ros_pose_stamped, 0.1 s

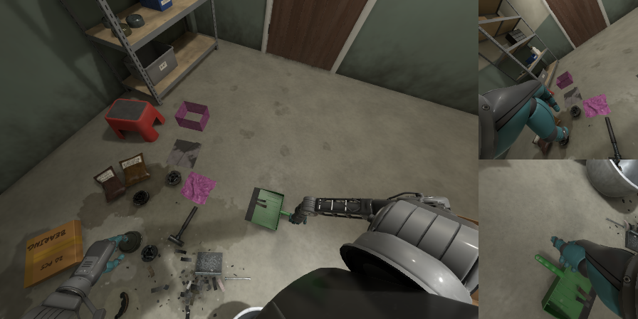R 126 -409 177, 35 -45 -83, -45 69 -56, 0, tips 65 96 80, 23 80 104, 5 84 111, -13 79 106. L 429 277 553, 19 -4 -98, -76 63 -17, 22, tips 15 -21 124, 15 -73 125, 6 -44 74, -10 -41 66. Base. Head -38 63. Camera 210 -39 1154, 36 -28 -89, -62 -79 0
right_pose: {position: {x: 0.1263, y: -0.4093, z: 0.1773}, orientation: {x: -0.281, y: 0.913, z: -0.276, w: 0.105}}
right_gripper: {position: 0.0000}
right_thumb: {thumb_x: 0.0646, thumb_y: 0.0959, thumb_z: 0.0801}
right_index: {index_x: 0.0233, index_y: 0.0804, index_z: 0.1045}
right_middle: {middle_x: 0.0051, middle_y: 0.0840, middle_z: 0.1110}
right_ring: {ring_x: -0.0128, ring_y: 0.0786, ring_z: 0.1056}
left_pose: {position: {x: 0.4294, y: 0.2774, z: 0.5526}, orientation: {x: -0.428, y: 0.898, z: -0.059, w: 0.079}}
left_gripper: {position: 0.0221}
left_thumb: {thumb_x: 0.0152, thumb_y: -0.0212, thumb_z: 0.1241}
left_index: {index_x: 0.0151, index_y: -0.0729, index_z: 0.1254}
left_middle: {middle_x: 0.0063, middle_y: -0.0438, middle_z: 0.0739}
left_ring: {ring_x: -0.0099, ring_y: -0.0405, ring_z: 0.0664}
base: {forward: 0.0000, left: 0.0000, turn_left: 0.000}
head: {pan: -0.665, tilt: 1.099}

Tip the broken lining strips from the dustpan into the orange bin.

right_pose: {position: {x: 0.1059, y: -0.4146, z: 0.1385}, orientation: {x: -0.282, y: 0.909, z: -0.297, w: 0.073}}
right_index: {index_x: 0.0234, index_y: 0.0805, index_z: 0.1045}
right_middle: {middle_x: 0.0050, middle_y: 0.0838, middle_z: 0.1109}
right_ring: {ring_x: -0.0128, ring_y: 0.0787, ring_z: 0.1057}
left_pose: {position: {x: 0.4295, y: 0.2773, z: 0.5527}, orientation: {x: -0.428, y: 0.898, z: -0.059, w: 0.078}}
left_thumb: {thumb_x: 0.0152, thumb_y: -0.0209, thumb_z: 0.1249}
left_index: {index_x: 0.0148, index_y: -0.0734, index_z: 0.1249}
left_middle: {middle_x: 0.0065, middle_y: -0.0441, middle_z: 0.0736}
left_ring: {ring_x: -0.0098, ring_y: -0.0408, ring_z: 0.0657}
head: {pan: -0.664, tilt: 1.099}
